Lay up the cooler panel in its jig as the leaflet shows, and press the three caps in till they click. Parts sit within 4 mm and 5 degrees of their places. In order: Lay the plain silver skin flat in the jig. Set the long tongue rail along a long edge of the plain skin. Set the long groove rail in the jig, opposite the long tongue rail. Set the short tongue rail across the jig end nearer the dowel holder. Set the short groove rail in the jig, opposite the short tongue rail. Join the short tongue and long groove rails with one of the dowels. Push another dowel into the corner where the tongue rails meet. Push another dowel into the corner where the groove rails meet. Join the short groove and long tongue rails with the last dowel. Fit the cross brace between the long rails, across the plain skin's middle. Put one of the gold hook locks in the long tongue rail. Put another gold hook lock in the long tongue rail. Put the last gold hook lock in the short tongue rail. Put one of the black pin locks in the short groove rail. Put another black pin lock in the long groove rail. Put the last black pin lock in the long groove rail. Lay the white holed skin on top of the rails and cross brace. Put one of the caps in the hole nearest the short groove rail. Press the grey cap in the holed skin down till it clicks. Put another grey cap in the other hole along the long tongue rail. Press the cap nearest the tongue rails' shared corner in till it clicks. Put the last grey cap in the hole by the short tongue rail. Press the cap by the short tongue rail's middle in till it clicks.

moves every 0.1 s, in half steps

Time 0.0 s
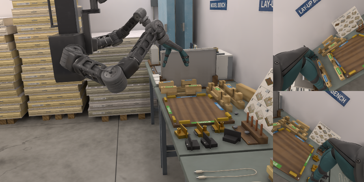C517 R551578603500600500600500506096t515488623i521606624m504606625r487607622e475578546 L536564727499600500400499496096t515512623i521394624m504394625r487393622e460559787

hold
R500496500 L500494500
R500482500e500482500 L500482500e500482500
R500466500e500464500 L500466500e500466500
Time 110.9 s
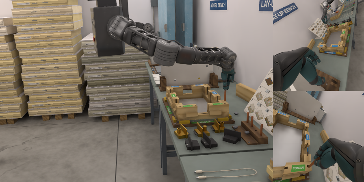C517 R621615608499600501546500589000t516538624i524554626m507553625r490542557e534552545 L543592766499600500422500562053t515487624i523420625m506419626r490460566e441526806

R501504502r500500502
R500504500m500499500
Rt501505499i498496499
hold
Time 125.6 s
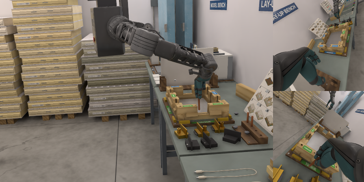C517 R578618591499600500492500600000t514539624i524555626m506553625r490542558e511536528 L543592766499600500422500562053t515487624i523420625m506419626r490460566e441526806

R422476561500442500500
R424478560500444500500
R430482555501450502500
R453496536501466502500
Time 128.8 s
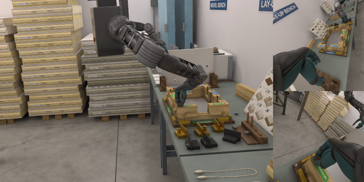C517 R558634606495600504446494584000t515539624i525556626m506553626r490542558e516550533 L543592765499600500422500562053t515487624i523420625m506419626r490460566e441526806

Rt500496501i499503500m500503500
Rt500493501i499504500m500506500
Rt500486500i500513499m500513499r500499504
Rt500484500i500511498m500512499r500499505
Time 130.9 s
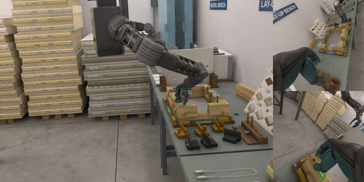C517 R562630604495600504453494588025t515526625i524567625m506566625r490540566e515547532 L543592766499600500422500562053t515487624i523420625m506419626r490460566e441526806

R588494461500564500500
R594502456499568498500
R596506455497568499500
R597506457497568499500
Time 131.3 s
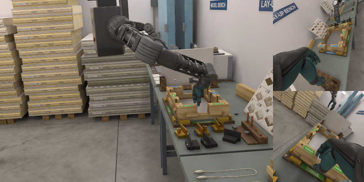C517 R582630595497600504501496600027t515526624i524568625m506567625r490540566e515546532 L543592766499600500422500562053t515487624i523420625m506419626r490460566e441526806

R598504459497568499500
R597504457497568499500
R597504457499570498500e517502508
R598506459499570498500e521508513
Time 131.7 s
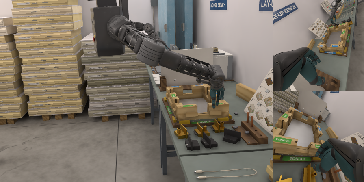C517 R603631586498600504550497586027t515526624i524568625m506567625r490540566e518548533 L543592766499600500422500562053t515487624i523420625m506419626r490460566e441526806

R598504459497568499500e525514517
R596506460497568499500e532516523
R598504459497570499500
R598504459497570499500
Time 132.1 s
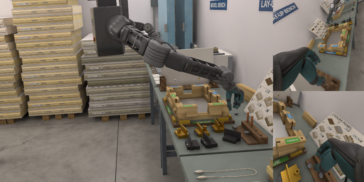C517 R624632576499600503587499550027t515526624i524568625m506567625r490540566e524551538 L543592766499600500422500562053t515487624i523420625m506419626r490460566e442526806

R596504460497566499500
R588504466497560499500
R559510476497542499500
R530516489497522499500
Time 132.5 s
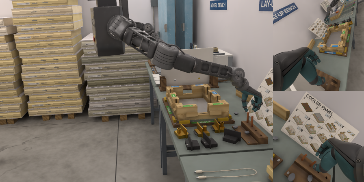C517 R641634569500600503599500510027t515526624i524568625m506567625r490540566e534556547 L544592766499600500422500562053t515487624i523420625m506419626r490460566e442526806

R511516495497508499500
R505510498497504499500
R504504498
R503502501
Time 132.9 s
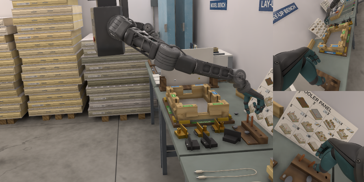C517 R643636568500600502600500505027t515526624i524568625m506567625r490540566e535557549 L543592766499600500422500562053t515487624i523420625m506419626r490460566e442526806

hold
hold
hold
R501510497502502499500
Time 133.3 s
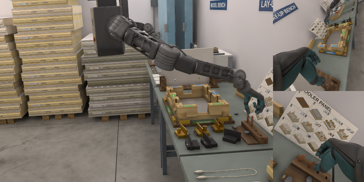C517 R643636568501600502600499505027t515526624i524568625m506567625r490540566e536557550 L543592766499600500422500562053t515487624i523420625m506419626r490460566e442526806

R501520497
R500530500
R500532500
R500526500
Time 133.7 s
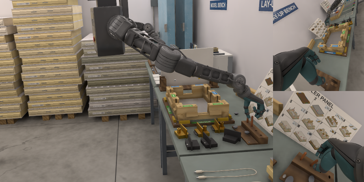C517 R644643568501600503600499505027t515526624i524568625m506567625r490540566e536560552 L543592766499600500422500562053t515487624i523420625m506419626r490460566e442526806

R499518498t500505500i500495500m500495500
R500510500i500498500m500499500
R501506502i500496500m500496500
Rt500503499
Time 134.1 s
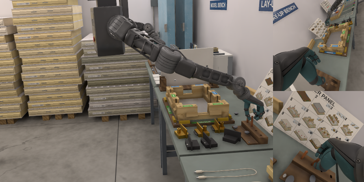C517 R644645568501600502600499504019t515530624i524565625m506565625r490540566e537561553 L543592766499600500422500562053t515487624i523420625m506419626r490460566e442526806

Rt500499500i500499500m500501500
R499500498t500504499i500498499m500499499r500500499
Rt500502501i500495500m500495500r500500501
Rt500503500i500496500m500496500
Rt500503501i500496501m500496501r500500501
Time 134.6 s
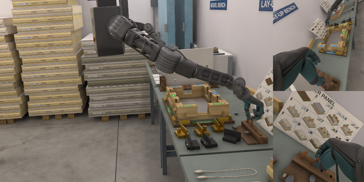C517 R643645568501600502600499504011t515533624i524559625m506560625r490540566e537561553 L543592766499600500422500562053t515487624i523420625m506419626r490460566e442526806

Rt500504500i500495500m500495500
Rt500504500i500495500
Rt500505500i500494500m500495500
Rt500500499i500499500m500495500
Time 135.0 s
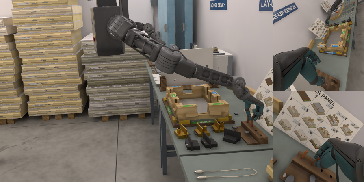C517 R643645568501600502600499504004t515536625i524555626m506555625r490540567e537561553 L543592766499600500422500562053t515487624i523420625m506419626r490460566e442526806

Rt500502499i500498499m500497500
Rt501506498i499496498m500499499r500500499
Rt501508498m500501499r500500497
Rm500500499
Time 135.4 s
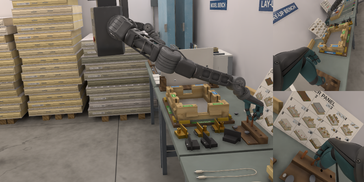C517 R643645568501600502600499504002t515537624i524554626m507554625r490540565e537561553 L543592766499600500422500562053t515487624i523420625m506419626r490460566e442526806

Rt501506499r500500497
Rt501505499i499496499r500500497
hold
hold
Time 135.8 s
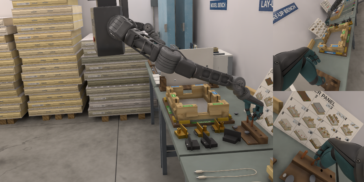C517 R643645568501600502600499504002t515537625i524554626m507554625r490540562e537561553 L543592766499600500422500562053t515487624i523420625m506419626r490460566e442526806

R500490500r500501498
R500476500
R500466500
R500462500t501506498
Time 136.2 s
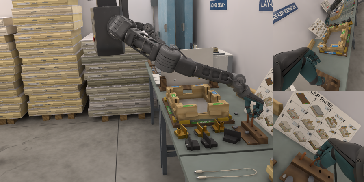C517 R643640568501600502600499504002t515538624i524554626m507554625r490541560e536560551 L543592766499600500422500562053t515487624i523420625m506419626r490460566e442526806

R500460500i499495498m500498499
R500458500r500501499
R500458500
R501458502e498476486
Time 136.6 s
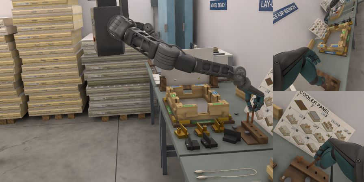C517 R643631568501600502600499505001t515538624i525554626m507554625r490542559e535556548 L543592766499600500422500562053t515487624i523420625m506419626r490460566e442526806

R499460503
R499460507501498502500t502506498
R494462522501494502500
R493464543500490500500
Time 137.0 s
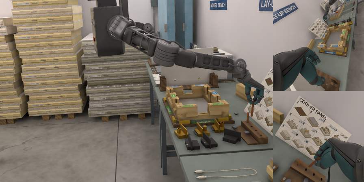C517 R643624569500600502600500506001t515538624i525554626m507554625r490542559e534552545 L543592766499600500422500562053t515487624i523420625m506419626r490460566e441526806

R487474569500484500500
R482486593500480500500
R480492607500478500500
R478494608500476500500
